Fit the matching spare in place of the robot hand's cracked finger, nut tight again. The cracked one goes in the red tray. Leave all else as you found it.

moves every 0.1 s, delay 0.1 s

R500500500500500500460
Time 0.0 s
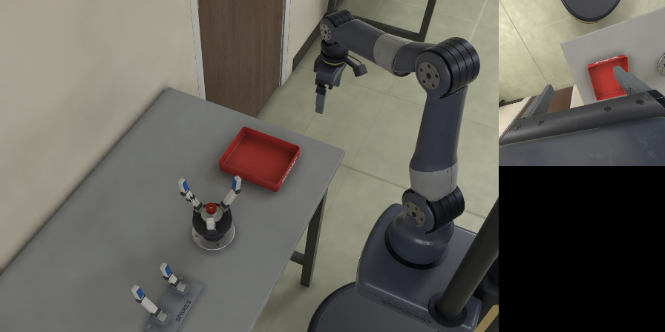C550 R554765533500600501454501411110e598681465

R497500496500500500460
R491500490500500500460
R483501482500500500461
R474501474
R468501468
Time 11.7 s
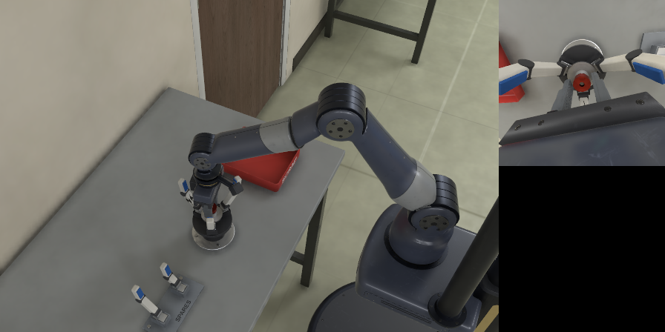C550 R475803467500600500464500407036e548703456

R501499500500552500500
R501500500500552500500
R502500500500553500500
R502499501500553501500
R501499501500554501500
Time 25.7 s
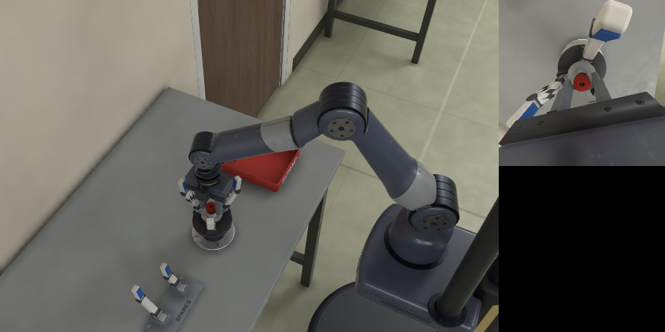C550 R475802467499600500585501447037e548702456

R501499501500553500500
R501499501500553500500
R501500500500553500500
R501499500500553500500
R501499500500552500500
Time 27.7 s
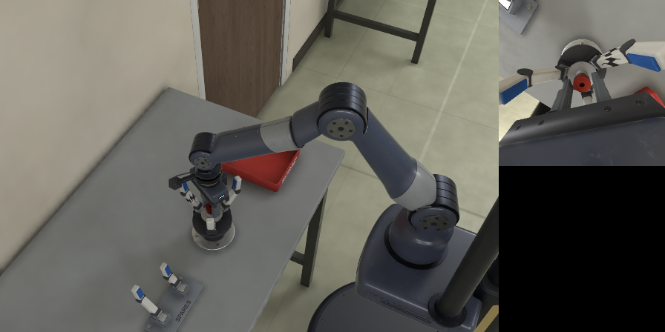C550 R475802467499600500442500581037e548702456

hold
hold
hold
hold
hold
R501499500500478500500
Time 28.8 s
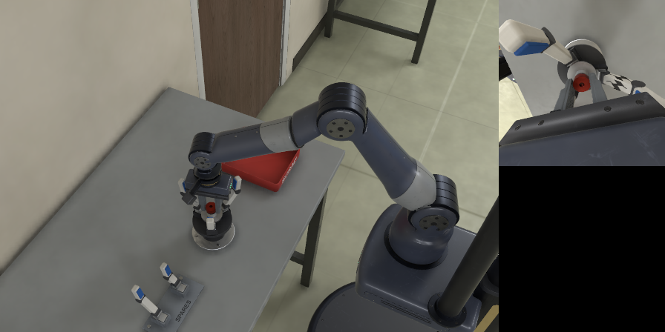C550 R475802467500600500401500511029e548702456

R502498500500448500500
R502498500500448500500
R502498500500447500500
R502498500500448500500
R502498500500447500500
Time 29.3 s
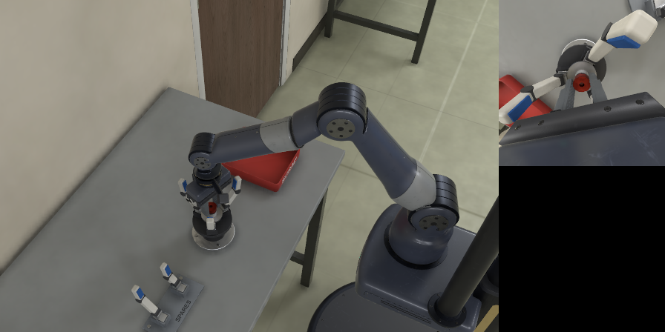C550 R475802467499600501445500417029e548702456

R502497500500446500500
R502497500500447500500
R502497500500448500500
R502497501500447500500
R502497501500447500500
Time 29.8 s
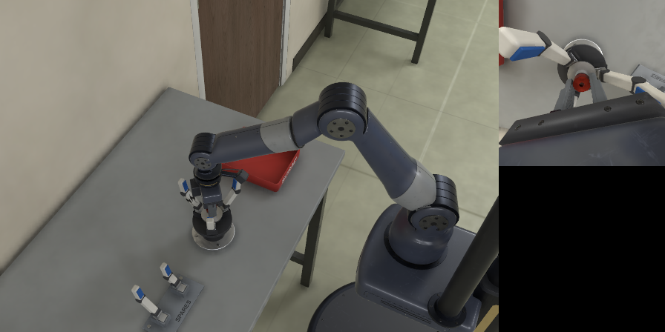C550 R475802467499600501532501405029e548702456

R502497501500447500500
R502497501500448499500
R502497501500447499500
R502497501500447500500
R502496501500447500500
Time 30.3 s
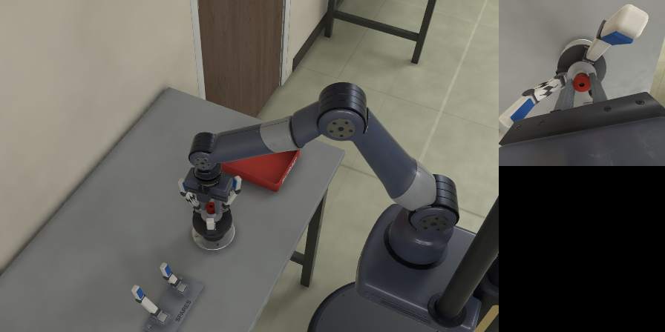C550 R475802467499600500597501477029e548702456

R502496501500447500500
R501496501500448500500
R501496501500447500500
R501496501500447500500
R501496501500451500500
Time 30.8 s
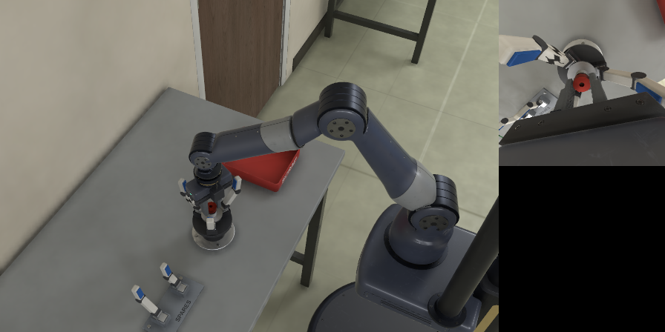C550 R475802467499600500565500576029e548702456

R501496501500469500500
R501496501500489500500
hold
hold
R501499500
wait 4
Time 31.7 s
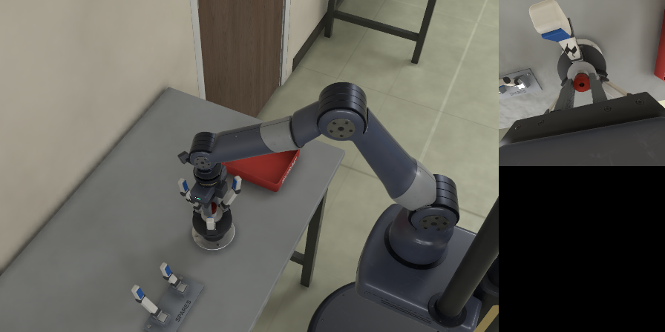C550 R475802467499600500542500591029e548702456

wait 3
R501499500500500500510
R501499500500500500507
hold
hold
R502499501500505500500
R502498501500524500500
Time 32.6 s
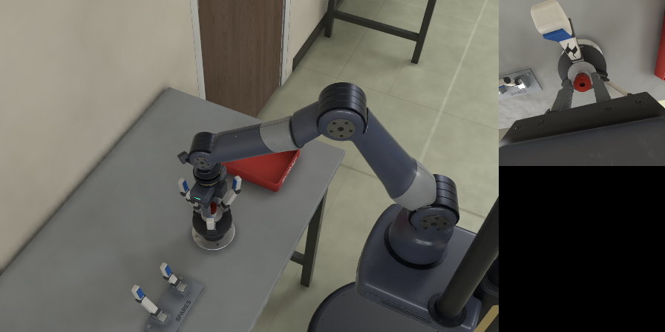C550 R475802466499600500543500590036e548702456

R501497501500543500500
R501497500500552500500
R501499500500553500500
R502499500500553500500
R502499501500553500500
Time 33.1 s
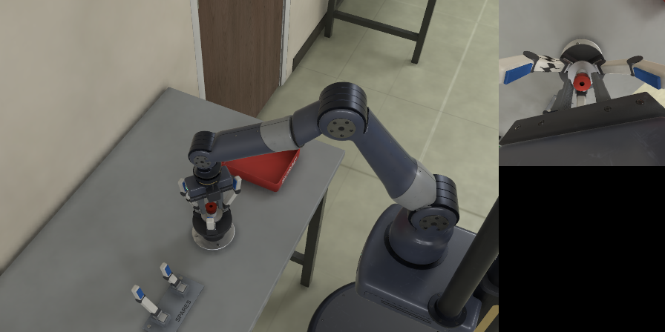C550 R475801467499600500596501528036e548702456

R501499501500553500500
R501500500500552500500
R501500500500553500500
R501499500500553500500
R501499501500553500500
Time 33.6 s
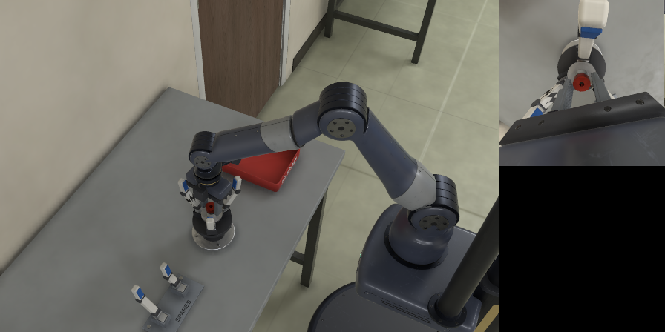C550 R475802467499600500568501427036e548702456

R501499500500552500500
R502499500500553500500
R502499500500553500500
R501500501500553500500
R501500501500553500500
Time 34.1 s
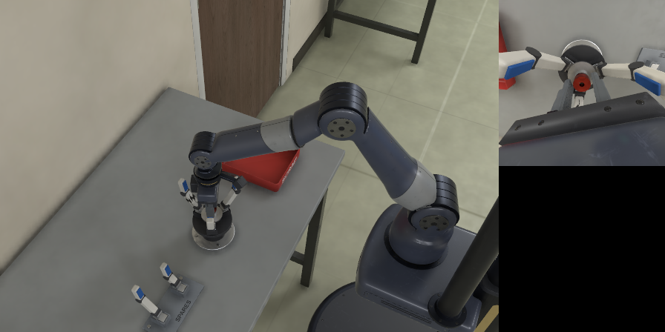C550 R475802467499600500484500401036e548702456

R501499500500552500500
R501499500500552500500
R501499500500553500500
R502500501500553500500
R502500500500553500500
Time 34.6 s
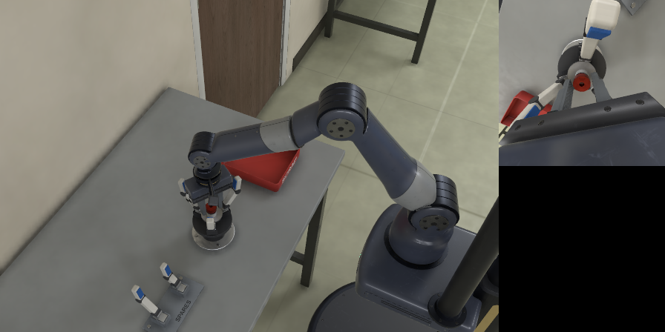C550 R475802467500600500405500470036e548702456

R501499500500552500500
R501499500500553500500
R501499501500553500500
R501500501500553500500
R501500500501548500500
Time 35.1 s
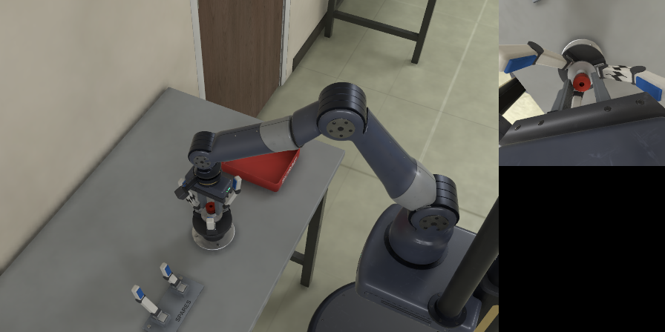C550 R475802467500600500424500564036e548702456

R502499500501528500500
R502499500500510501500
hold
R501499500500500500464
hold
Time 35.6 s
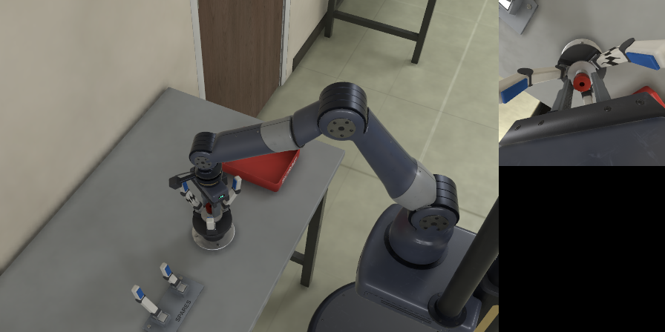C550 R475802467499600500443500582036e548702456

hold
R501499500
hold
hold
R501499500500477500500
R501499500500455500500
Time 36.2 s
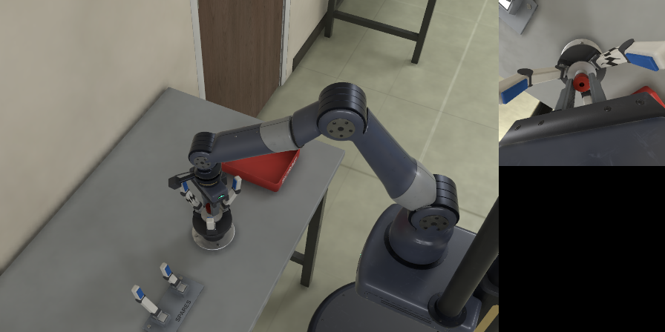C550 R475802467500600500438500579027e548702456

R501498500500448500500
R501498500500447500500
R501498500499448500500
R501498500499447500500
R501498500500447500500
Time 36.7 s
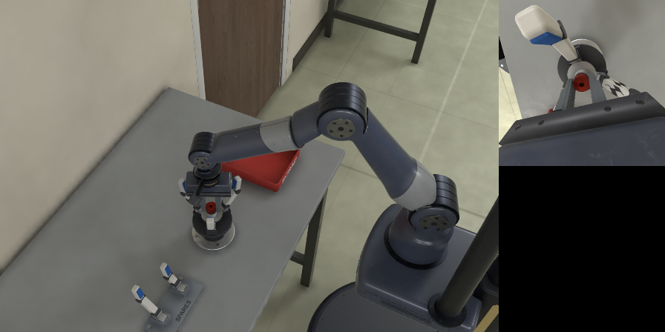C550 R475802467499600500400500491027e548702456

R502498500500448500500
R502498500500447500500
R502498500500447500500
R502498500500447500500
R502498500500447500500
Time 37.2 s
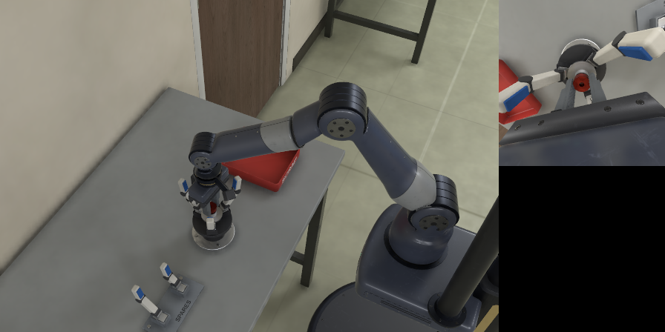C550 R475802467499600501454500411027e548702456

R502497500500447500500
R502497500500448500500
R502497500500448500500
R502497501500447500500
R502497501500447500500
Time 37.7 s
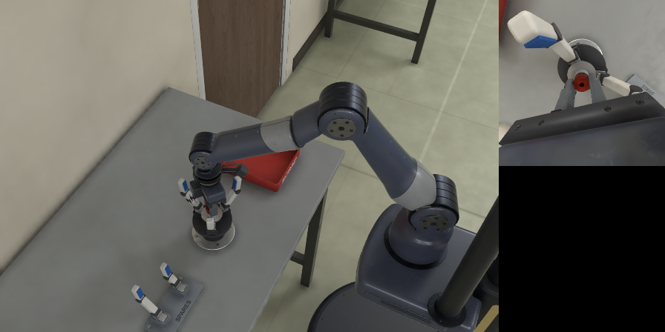C550 R475802467499600500550501413027e548702456

R502497501500447500500
R502497501500448500500
R502497501500447500500
R501497501500447500500
R501496501500448500500
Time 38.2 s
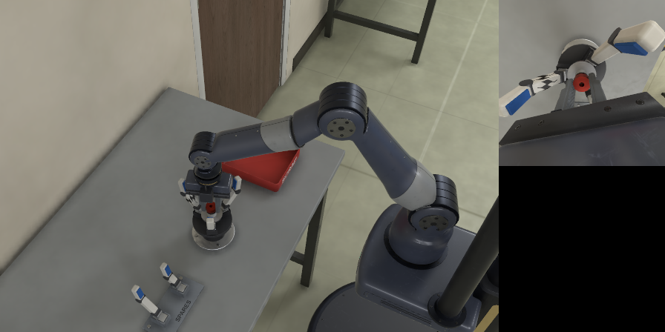C550 R475802467499600500600501497027e548702456

R501496501500448500500
R501496501500447500500
R501496501500447500500
R501496501500451500500
R502498500500469500500
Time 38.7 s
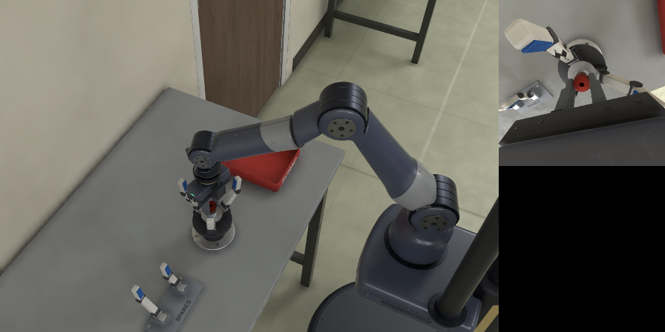C550 R475801467500600500550500587027e548702456

hold
R502500500500499500500
hold
R501498501
R501491500
R504484499500502500500
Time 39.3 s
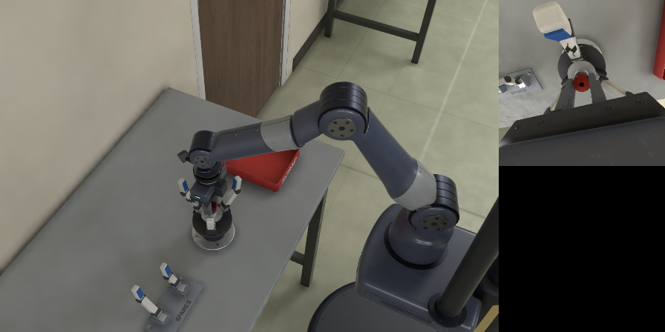C550 R475801467500600500542500591027e549702456

R514482494500506501500
R525485489500511500500
R536492483500517500500
R543501479500522500500
R543511479500526500500
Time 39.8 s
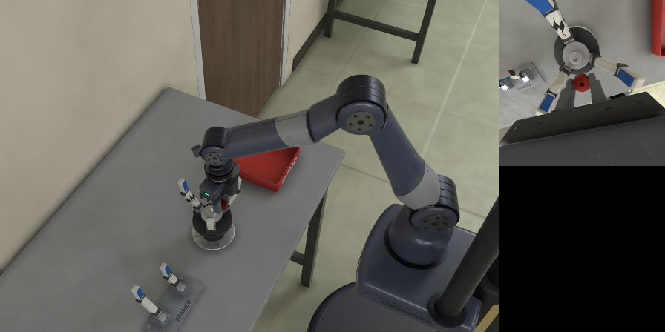C550 R485794462499600500556500583027e558694453

R540521481500528499500
R532533485499528499500
R523541489499527500500
R515546494500525500500
R510545497500522500500
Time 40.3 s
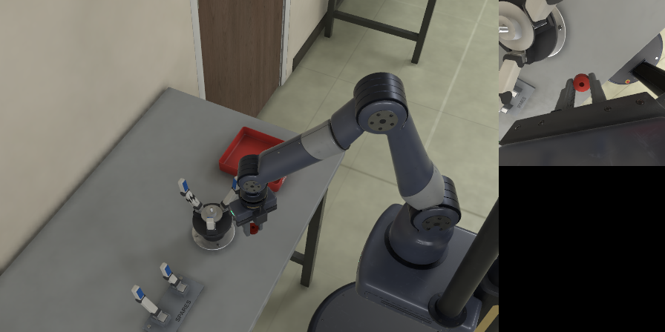C550 R503809452499600500590501544027e563691449

R505538498500516500500
R503530499500510501500
R502520500500505501500
R501513501
R501506501
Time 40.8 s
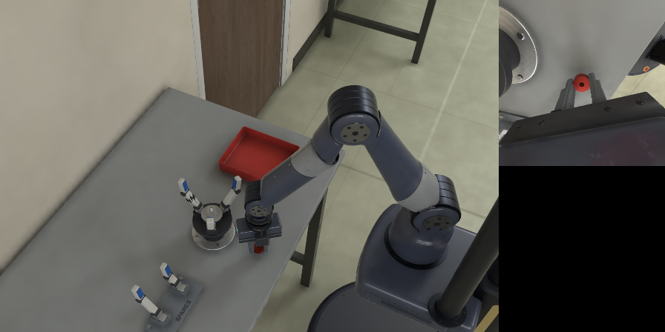C550 R506828451499600500598501518027e552698449

hold
hold
hold
R501499500500500500518
hold
hold
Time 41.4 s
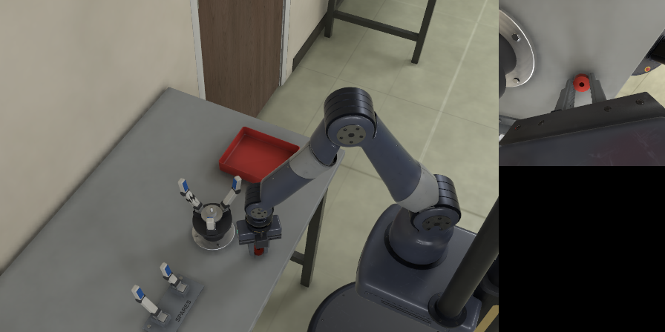C550 R506830451499600500598501518029e551699449

hold
hold
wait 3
R500492501500500500495
R500483501500501500500
R499473501500506500500
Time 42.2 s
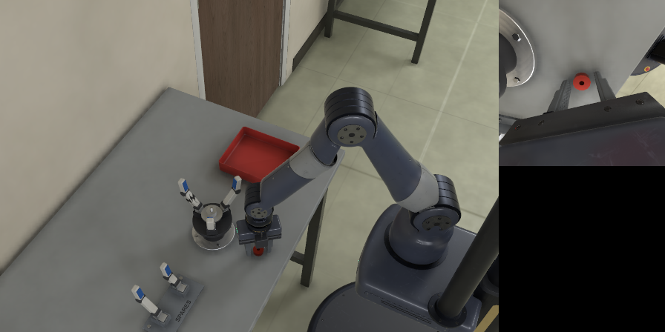C550 R506828451499600500598501518042e552699449

R496465503500513500500
R489459507500521500500
R481458510500528500500
R473462514500532500500
R467468517500534500500
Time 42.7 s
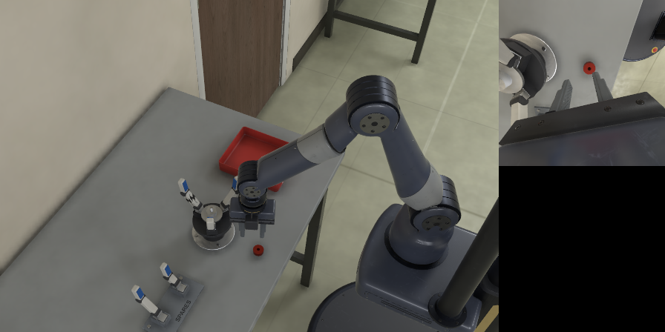C550 R500809453499600500599501487040e561692450

R462474519500533500500
R461481520500531500500
R463490520500526500500
R470500517500520500500
R481512510500513501500
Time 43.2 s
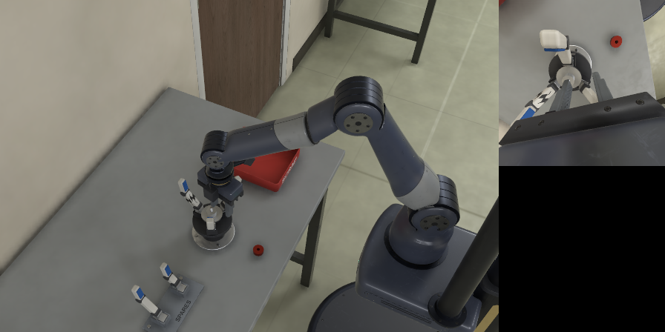C550 R480797464500600500575500434040e554697454

R492520504500507501500
R499521502
R501517501500500500460
R501508500
R501502500
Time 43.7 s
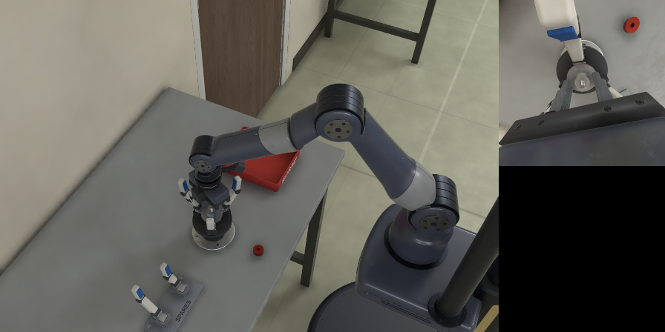C550 R475806467500600500566500424037e547704456

R502499500500500501500
hold
hold
hold
hold
R501490500
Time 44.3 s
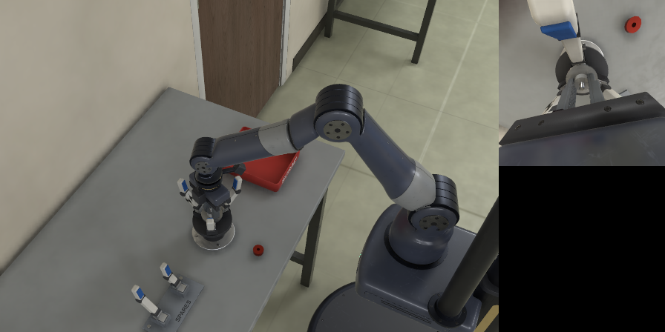C550 R475806467499600500566501425023e547704456

R501481500
R501475500
R500473500500501500500
R493470497500506500500
R484473493500512500500
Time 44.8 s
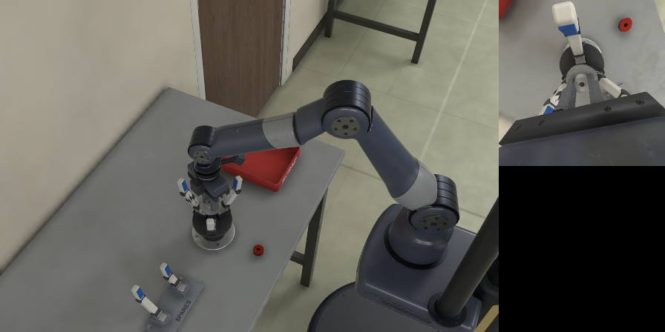C550 R474795466499600500564501423023e550700456

R470484487500518500500
R458499482500523500500
R455513481500527500500
R457524482500529500500
R465535485500531501500
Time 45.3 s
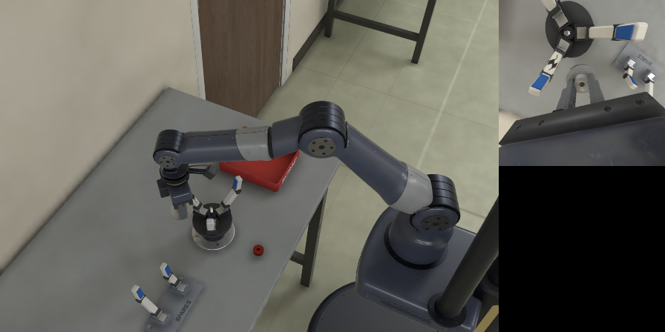C550 R454793458500600501527501404023e539712452

R475543489500530501500
R483548493500528501500
R489551495500525501500
R495544498500518501500
R499534500500512501500
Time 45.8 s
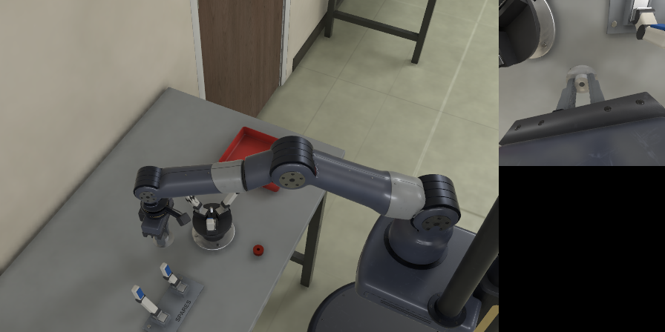C550 R442819453500600501476501403023e524735450

R501524500500506501500
R502516500
R501507500
hold
hold
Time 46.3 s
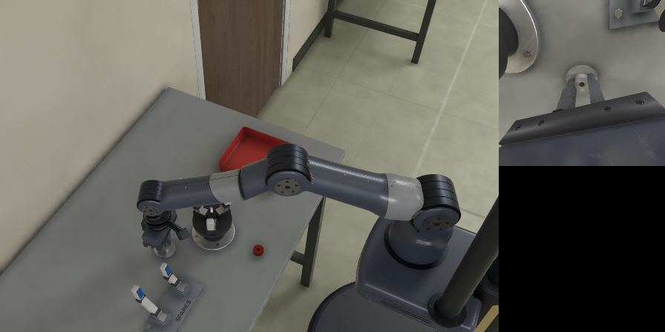C550 R442829453499600501468500405023e522742450

hold
hold
R502498501500500500522
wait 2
R501500500
hold
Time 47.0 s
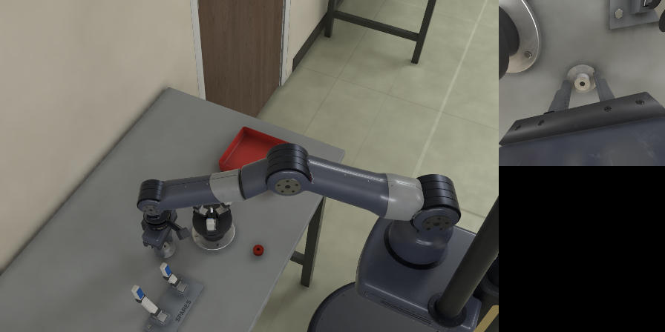C550 R442829453499600501468500405045e522741450

hold
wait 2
R501490501500501500495
R501480501500501501500
R501469501501501505500
R501461501503501509500
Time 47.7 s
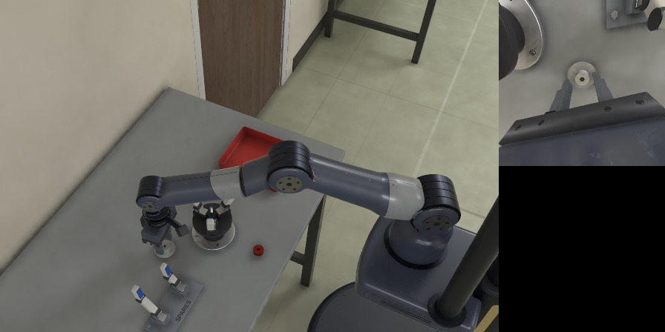C550 R442823453498600501467500406040e523739450

R503453503505503514500
R506449505507504518500
R515451507508504520500
R523457510508504521500
R528463519509504521500
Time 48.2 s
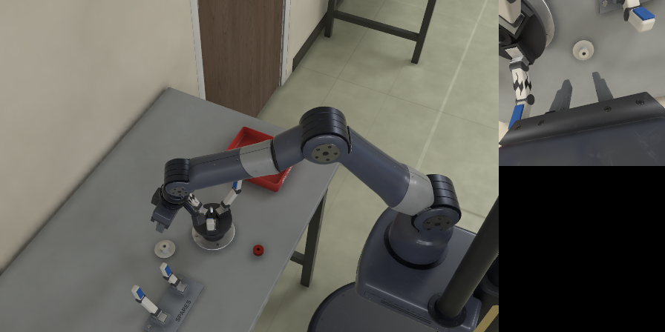C550 R446798456468594514461500408040e539711447

R530469528509504520500
R521475536508504517500
R510479539506503514500
R501492533504502510500
R497503524503502506500
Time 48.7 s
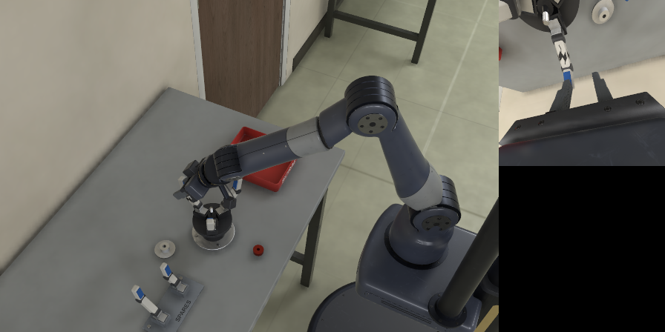C550 R456784473440574529455499411040e561692451

R496513514502501502500
R495518510
R495519508
hold
hold
